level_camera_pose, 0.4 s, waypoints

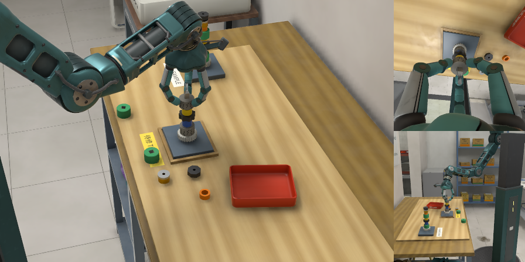R -23 812 1162, 0 100 0, -9 0 -100, 32, tips 0 -24 153, 21 12 153, -21 12 152. Base. Camera 962, 0 62 79, 100 0 0
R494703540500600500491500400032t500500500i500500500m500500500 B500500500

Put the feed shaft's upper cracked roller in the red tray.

R495682540500600500489500401017t500505498i493496497m505497498
